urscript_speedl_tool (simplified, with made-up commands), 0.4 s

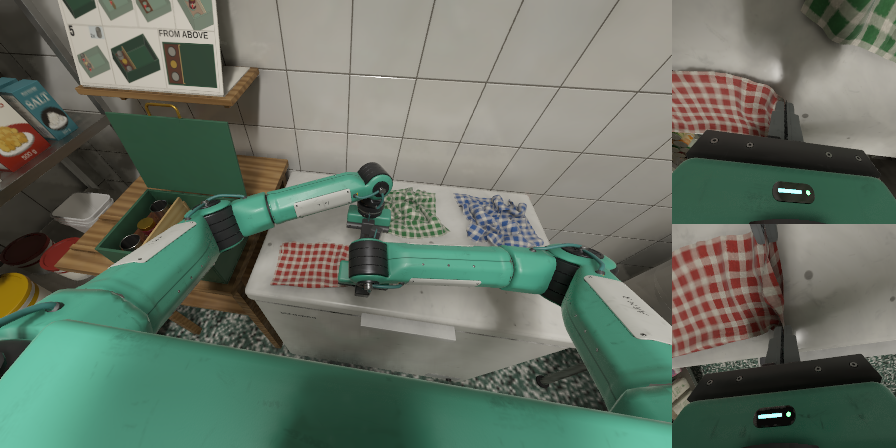R 65 610 280, 3 97 24, 99 0 -14, 2. L 83 608 400, -4 97 -24, 99 0 -16, 2. Base. Head 9 52. Camera 653, 0 79 62, 100 0 0

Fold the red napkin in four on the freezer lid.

right: speedl(in_tool([0.002, -0.002, -0.009, 0.00, 0.00, 0.00]), a=5)
right: rq_move(247)
left: speedl(in_tool([-0.001, -0.003, -0.008, 0.00, 0.00, 0.00]), a=5)
left: rq_move(247)
set_base([0.000, 0.000, 0.000])
set_head([0.00, 0.00])
